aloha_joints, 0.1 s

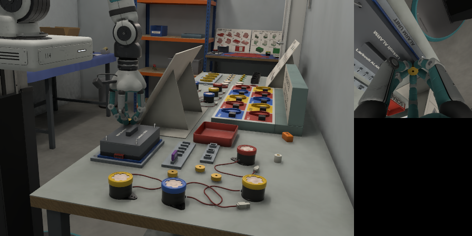R joints -6 24 143 -1 13 -83, 370 35 872, 0 0 -100, -1 100 0, 19, tips 0 -18 145, 17 -6 146, 11 14 146, -10 14 146, -17 -6 146. Torso joints 734. Base. Camera 761 -900 1168, -24 93 -28, 97 26 4
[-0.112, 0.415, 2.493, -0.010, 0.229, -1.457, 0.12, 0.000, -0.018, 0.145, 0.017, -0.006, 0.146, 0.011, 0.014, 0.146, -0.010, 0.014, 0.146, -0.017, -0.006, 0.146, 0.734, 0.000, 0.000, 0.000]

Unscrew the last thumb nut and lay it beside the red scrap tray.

[-0.110, 0.412, 2.493, -0.005, 0.232, -1.926, 0.03, 0.000, -0.010, 0.141, 0.004, -0.001, 0.138, 0.004, 0.004, 0.139, -0.002, 0.003, 0.139, -0.003, 0.001, 0.138, 0.734, 0.000, 0.000, 0.000]
